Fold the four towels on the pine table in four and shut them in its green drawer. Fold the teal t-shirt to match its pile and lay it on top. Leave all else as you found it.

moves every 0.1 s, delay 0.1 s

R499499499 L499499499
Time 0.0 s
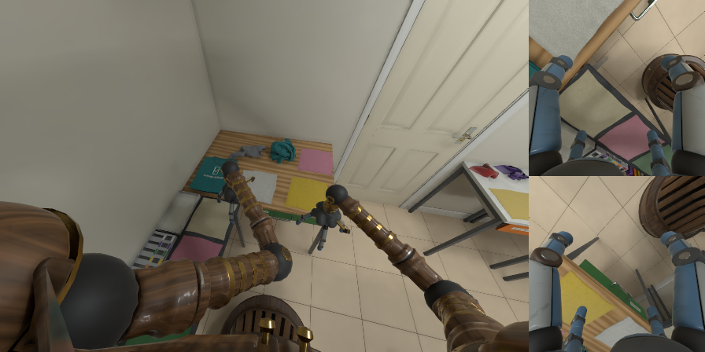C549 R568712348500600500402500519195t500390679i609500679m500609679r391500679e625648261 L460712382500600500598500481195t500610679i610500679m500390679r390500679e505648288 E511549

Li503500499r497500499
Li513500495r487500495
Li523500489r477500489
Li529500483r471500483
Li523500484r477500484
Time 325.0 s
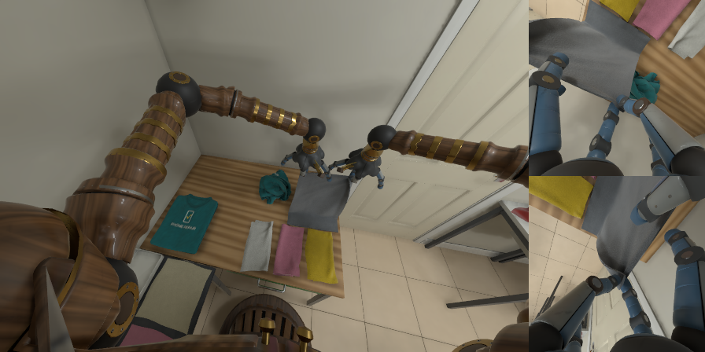C549 R601657383512597523544474586000t500496678i615500677m506513684r384500677e653561287 L547657394511597523456526414000t500512682i616500677m500495682r384500677e442553363 E511549

R502516515503500498500e494515511 L501517516504500498500
R502516515504500498500e493514510 L501517515504500498500e503509500
R502516515504500498500e494513509 L500517515504500498500e504517501
R502516514503500498500e493515510 L500516515503500498500e502520501
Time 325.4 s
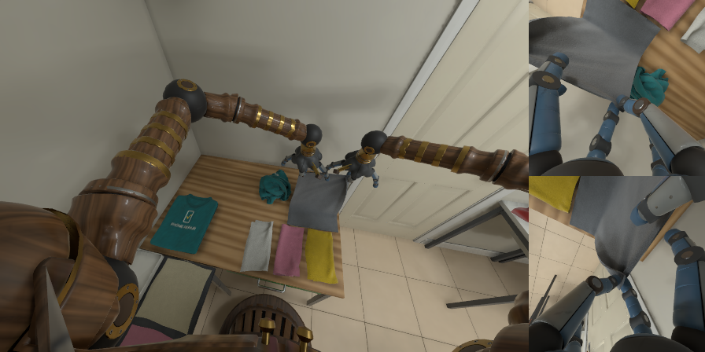C549 R602665391514595527543469585000t500497678i615500677m506513684r384500677e651566290 L549665401513595528457531415000t500512682i616500677m500495682r384500677e444557363 E511549

R502515515503500498500e492515511 L500517515503500498500e505519501
R502516516504500498500e492513511 L501517515504500498500e506515501
R502517515 L501517515504500498500
R502516514503500498500 L501517515504500498500
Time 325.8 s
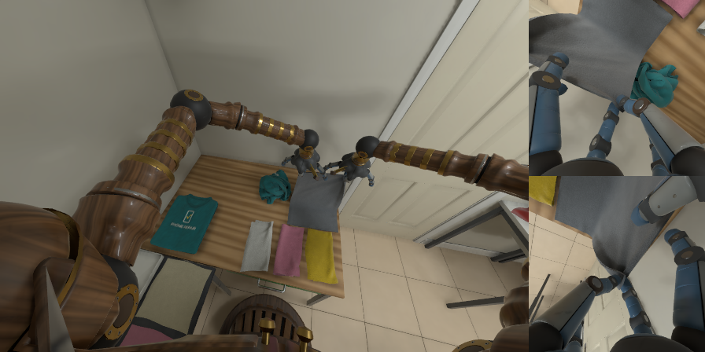C549 R604673398516594531542466584000t500497678i615500677m506513684r384500677e648571294 L550672408515594531457535416000t500512682i616500677m500495682r384500677e446563363 E511549

R502515515504500498500 L501517515503500497500
R502516515504501498500 L500517515503500497500
R502516515504500498500 L500516515504500498500e508516499
R502516515504500498500 L501517515504501498500e508514498
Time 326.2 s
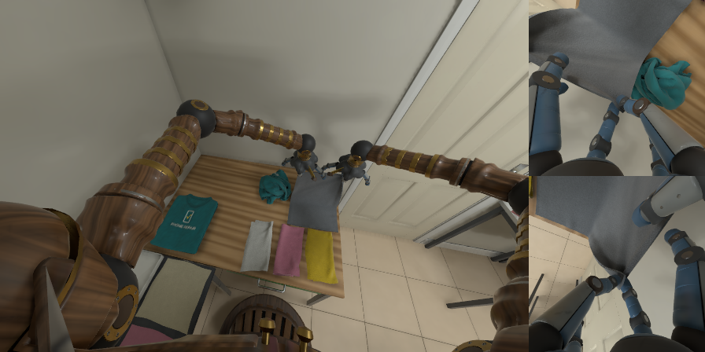C549 R605680405518592535541461582000t500497678i615500677m506513684r384500677e645578297 L551680415517592535458539418000t500512682i616500677m500494682r384500677e448570363 E511549

R503516514 L501517515504501498500
R502516514503500499500 L500516516504500498500
R502516515504500498500 L500517515503500498500
R502515515504500498500e488512511 L500516515503500498500
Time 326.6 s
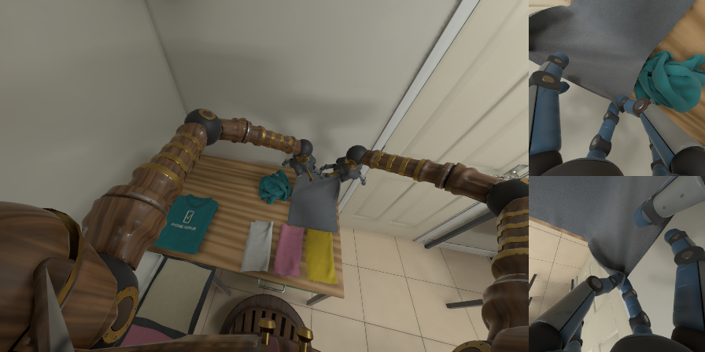C549 R606688412519590539541457580000t500497678i615500677m506513684r384500677e641584300 L553688423519590539459543420000t500512682i616500677m500494682r384500677e451577362 E511549

R501512512503500498500 L500513511503500498500
R501507508 L500509508503500498500
R501503503 L499504504
hold
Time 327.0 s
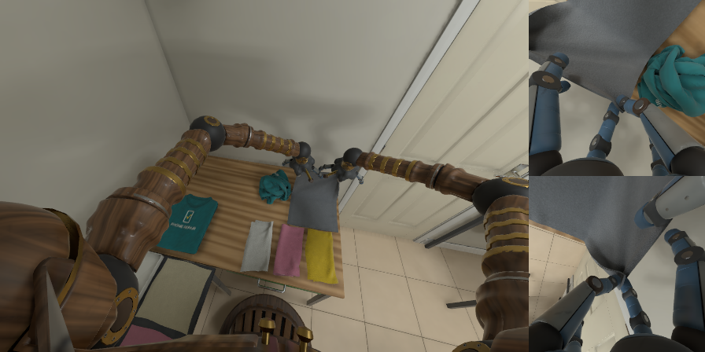C549 R607692416521589541540454580000t500497678i615500677m506513684r384500677e639586303 L554692426521589541460546421000t500512682i616500677m500494682r384500677e453581361 E511549

hold
R499498499
hold
hold
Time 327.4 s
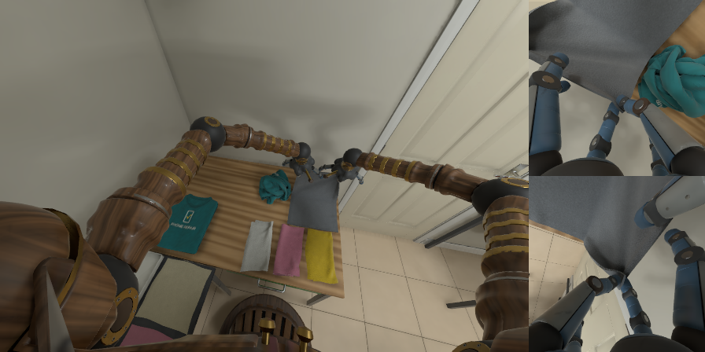C549 R607692416521589541540454579000t500497678i615500677m506513684r384500677e639586303 L554692427521589541460546421000t500512682i616500677m500494682r384500677e453581361 E511549

hold
hold
hold
hold
hold
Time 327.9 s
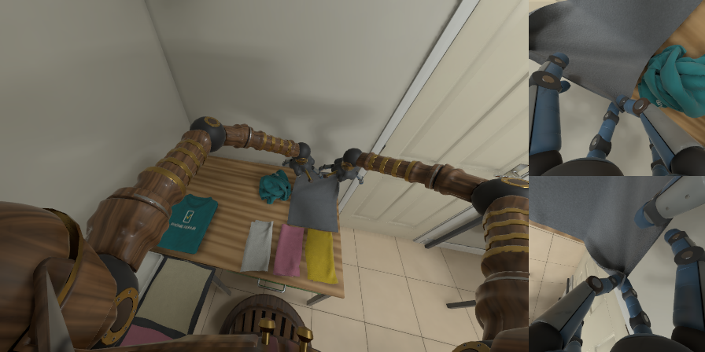C549 R607692416521589541540454579000t500497678i615500677m506513684r384500677e639586303 L554692427521588542460547421000t500512682i616500677m500494682r384500677e452581361 E511549

hold
hold
hold
hold
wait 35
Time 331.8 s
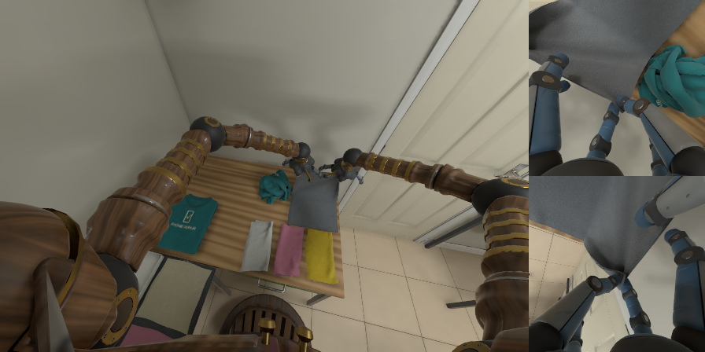C549 R607692416521589541540454579000t500497678i615500677m506513684r384500677e639586303 L554692427521588542460547421000t500512682i616500677m500494682r384500677e452581361 E511549

hold
hold
hold
hold
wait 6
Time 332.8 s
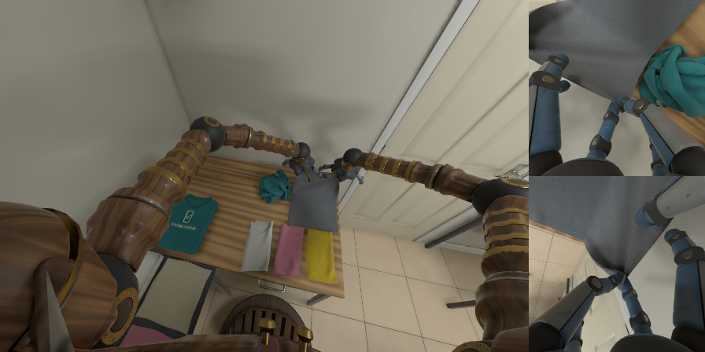C549 R607692416521589541540454579000t500497678i615500677m507513684r384500677e639586303 L554692427521588542460547421000t500512682i616500677m500494682r384500677e452581361 E511549

hold
R498501494501501499500 L497501494e502499499
R497504489 L496504489
R496507484501500500500 L495507484501500500500
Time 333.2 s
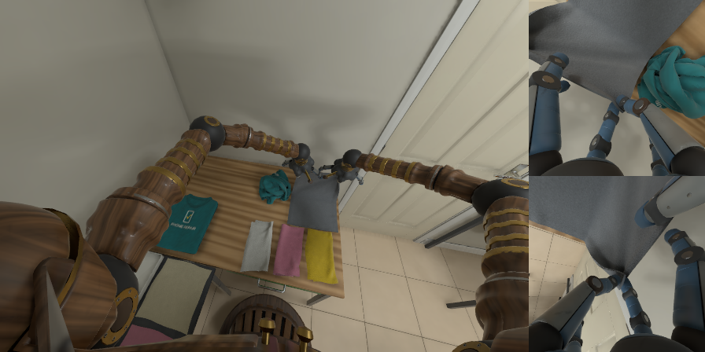C549 R607693414521588542540453579000t500497678i615500677m507513684r384500677e639587302 L553693425521588542460547421000t500512682i616500677m500495682r384500677e452580361 E511549

R496509480501500500500 L493510479501500499500
R495510478501500499500 L493511477502500499500
R495511478501500499500e504509492 L493511478e496507499
R495512478502500499500e504509492 L493512479501500500500e497507499
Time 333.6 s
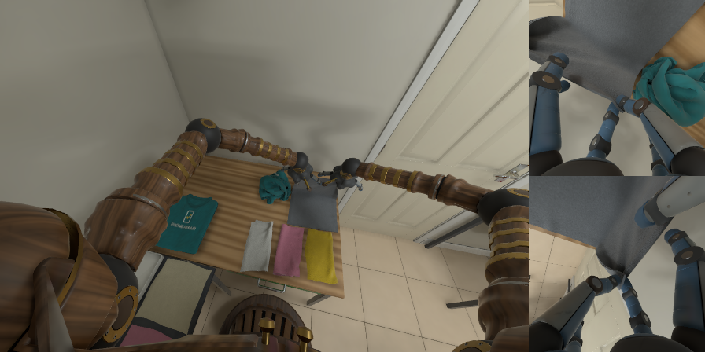C549 R605698406521588543539452578000t500497678i615500677m507513684r384500677e643591297 L551698416522587544460549422000t500512682i616500677m500494682r384500677e448583361 E511549

R495512478e503510492 L494512479501500499500e496509499
R495512478501501499500e502511493 L494513478
R495512479e502511492 L493512478501500500500
R495513479501500499500e502512492 L493513479501500500500
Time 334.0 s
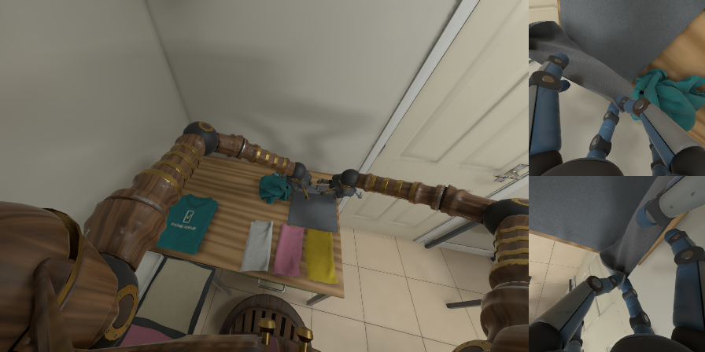C549 R603704397522586545539450577000t500497678i615500677m507513684r384500677e645595292 L549704407523586545461550423000t500512682i616500677m500494682r384500677e445586361 E511549

R496513479e502512491 L494513480501500499500
R496513479501501499500e501513492 L494514479501500499500
R496513480501501499500e500513492 L494514479501500500500
R495514480501500499500e500514492 L494514480501500500500
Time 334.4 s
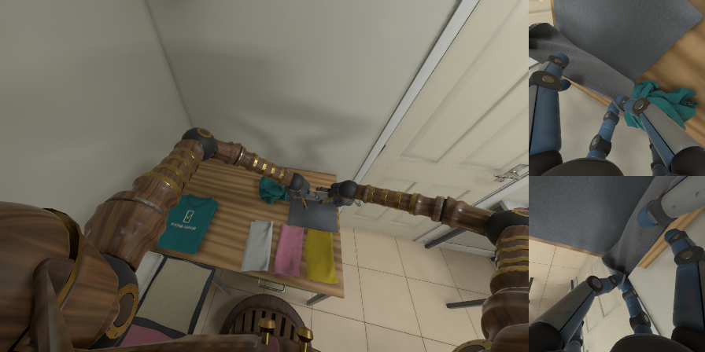C549 R601710388523586546539448576000t500497678i615500677m507513684r384500677e647600287 L547710399523586546461552424000t500512682i616500677m500494682r384500677e443591360 E511549

R496514480501500499500e500513492 L494514480
R495515480e499514492 L494515480501500500500
R496515481501501499500e499514492 L494515481502500499500
R496516481e498514493 L494516481
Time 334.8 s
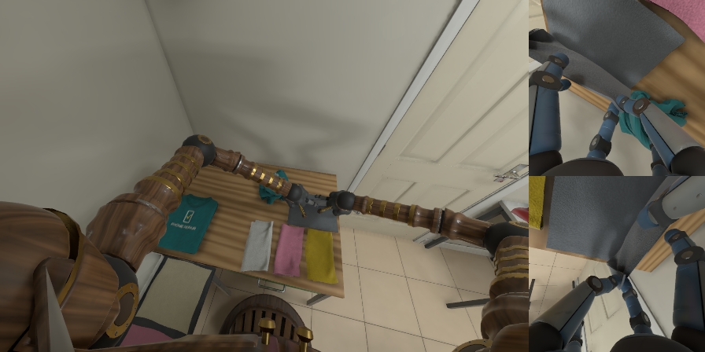C549 R599717380524585548538447575000t500497678i615500677m507513684r384500677e647605283 L545716391524585548462553425000t500512682i616500677m500494682r384500677e442598359 E511549

R495516481501500499500 L493516481501500500500
R496515482 L494516481501500500500
R497515482501500499500 L495516481
R497516481 L495516481501500499500e501516494
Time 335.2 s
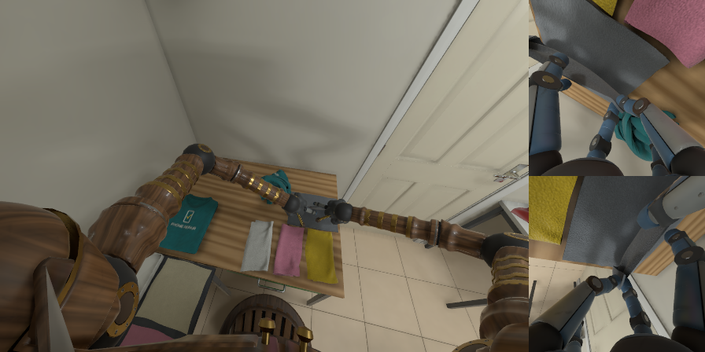C549 R597724373524584549538446575000t500497678i615500677m507513684r384500677e647611278 L543724383525584548462554425000t500512682i616500677m500494682r384500677e440605356 E511549

R496516481501501499500 L494517482
R496516482501501499500e496513493 L494517482501500500500
R496516483501500499500e496513493 L494517482501500500500
R496517482501500499500e496513492 L495517482502500500500
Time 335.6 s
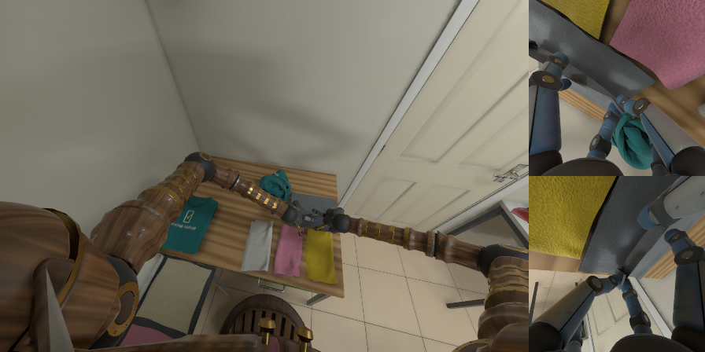C549 R596731365525583550537444574000t500497678i615500677m507513684r384500677e646617274 L541731376525583550462556426000t500512682i616500677m500494682r384500677e440612354 E511549

R496516482e496513492 L495516482
R497513485e497511493 L495513485501500499500
R498509490501500499500e497508496 L496510489
R499504495
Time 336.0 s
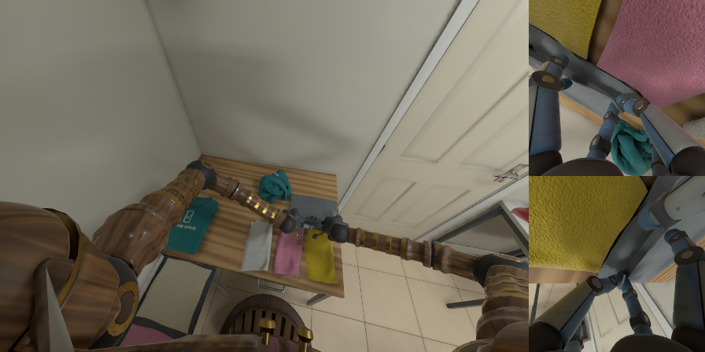C549 R594737359525582551537443573000t500497678i615500677m507513684r384500677e645622270 L540737370526582551463557427000t500512682i616500677m500494682r384500677e439617351 E511549

R500501498 L498501498
hold
hold
hold
R500497499t500511493i501500500 L498498499t500480489m500523487
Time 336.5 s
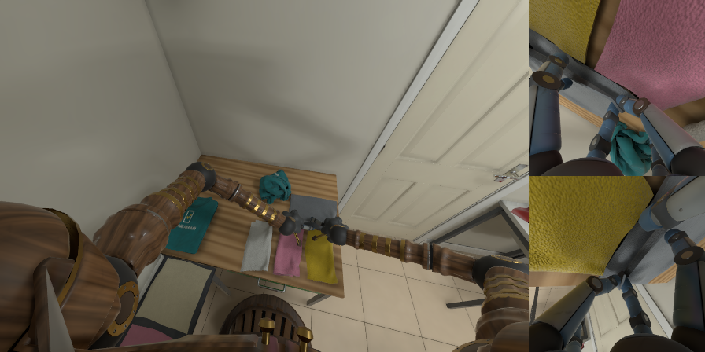C549 R594738359526582551537443573000t500497678i615500677m507513684r384500677e645622270 L540738369526582551463557427000t500512682i616500677m500494682r384500677e439618350 E511549

R500496499t500502496i509500496m493482488r492500497 L498497499t500489492i508500496m500513493r492500496
R500496499t500486500i520500489m493502495r480500489 L498497499t500505497i517500491m500492498r480500489
R500496498t500479502i523500486m493517498r473500483 L498496498t500515498i523500487m500478498r478500487
R500496498t500472504i519500487m493520497r479500485 L498496498t500512497i522500485m500474497r480500486
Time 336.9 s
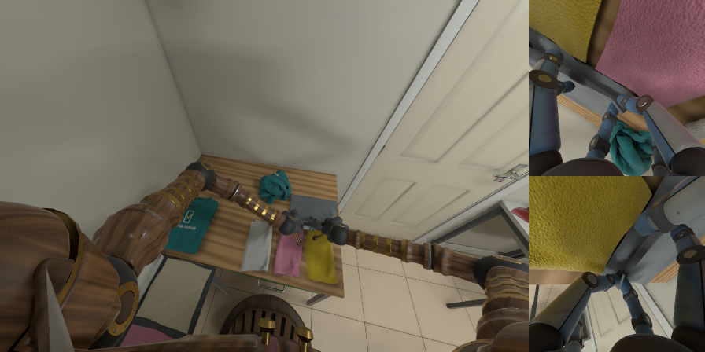C549 R594737358526582551537443573009t500485678i632500668m502514679r367500668e645622270 L540736369526582551463557427007t500518680i631500669m500491680r368500668e439617351 E511549

R499496498t500483501i514500489m497519499r488500490 L499496498t500514498m500476498r486500489
R499496499t500494499i508500494m499508499r496500496 L499497498t500506499i508500493m500488500
R499496499i505500496m500502500r495500496 L499496498m500497500
R499496498r497500497 L499496499i502500498
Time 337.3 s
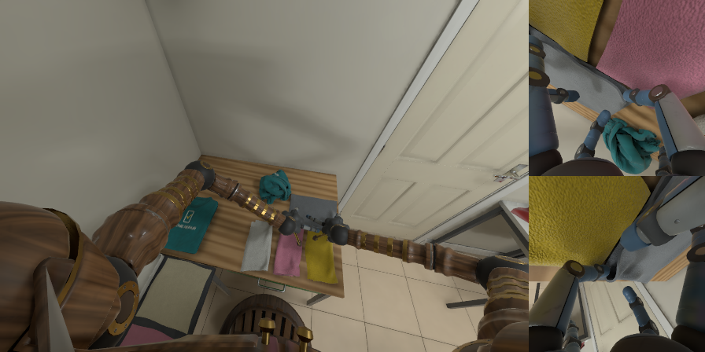C549 R594735358526582551537443573042t500470679i646500657m499531678r358500661e646621269 L540735369526582551463557427042t500530679i645500658m500469679r355500658e438617351 E511549

R499496498r495500496 L499496499
Rr498500498
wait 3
R498499499
R497499500 L498499500
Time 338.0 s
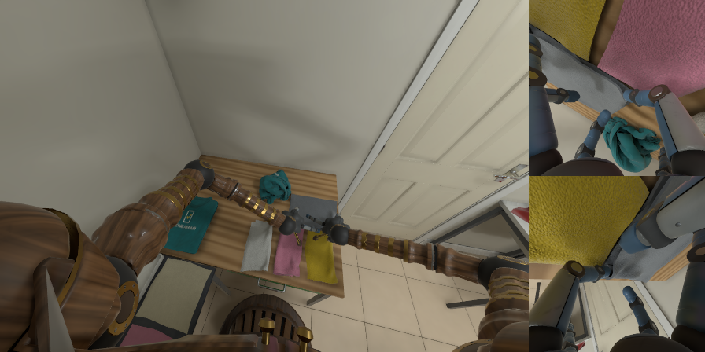C549 R594735358526582551537443573041t500470679i646500657m500530678r354500657e646621269 L540734368526582551463557427041t500530679i646500657m500470678r354500658e438617351 E511549

L497499500
hold
hold
hold
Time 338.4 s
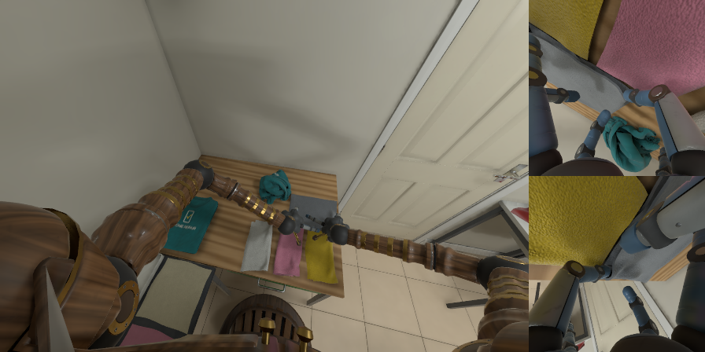C549 R594735358526582551537443573041t500470679i646500657m500530678r354500657e646621269 L539734369526582551463557427041t500530679i646500657m500470678r354500658e438616351 E511549

hold
R498496496 L499497496
R497494493 L498495493e502497502
R497492489 L497492489
R497490487e505495497 L496490487
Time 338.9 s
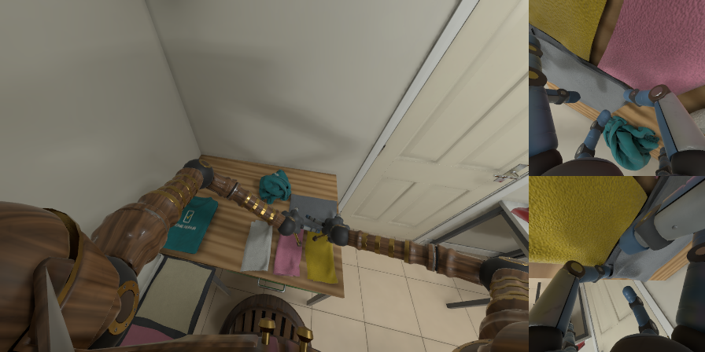C549 R593732355526582551537443573041t500470679i646500657m500530678r354500657e647620267 L539732366526582551463557427041t500530679i646500657m500470678r354500658e437615352 E511549

R497488486e505494496 L495489486
R498488485499500500500e506493495 L493489487
R499486484496499501500e509485499 L489487489496499502500
R501484485492496503500e512475504 L484484492492498504500
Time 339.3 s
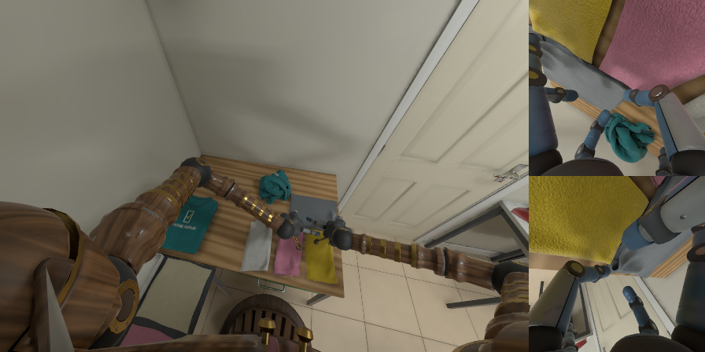C549 R593727349525583549537445575040t500470679i646500657m500530678r354500657e651616266 L536727361525583549462555426041t500530679i646500657m500470678r354500658e435613353 E511549

R503481485489494504500e514464508 L479480496489498505500
R504479484486494505500 L475479497486498506500
R505478484484494505500 L473478499485497506500
R505478484484493505500 L473478499485497507500e486465510
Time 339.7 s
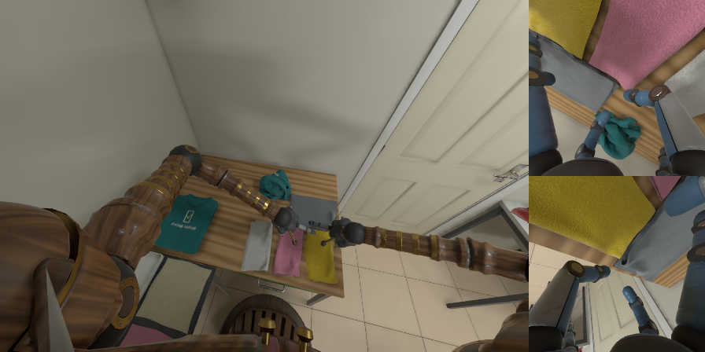C549 R594719342515593534533463587040t500470679i646500657m500530678r354500657e657599268 L525719359516593534461537416041t500530679i646500657m500470678r354500658e427601357 E511549

R504477484484493505500 L472478499485497507500e488464509
R504477483484493505500 L472477499485497507500e488466507
R505477484484493506500e503462509 L472478499485497507500e487470505
R504478485485493506500e504474501 L473479499485497506500e488473503
